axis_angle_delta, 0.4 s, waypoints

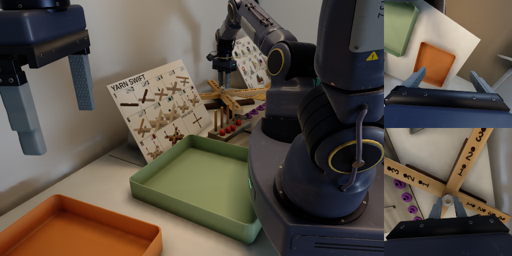R 257 -766 110, 0 0 -100, 76 -65 0, 29. L 419 323 405, 0 0 -100, 0 100 0, 110. Base. Camera 226 628 540, 12 -90 -42, -99 -12 -3

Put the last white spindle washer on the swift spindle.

right position: 0.5 0.2 -2.0; rotation: 0.15 -0.14 0.98 0.2; gripper: 0.0
left position: 0.0 0.0 0.0
base: 0.0 0.0 0.0
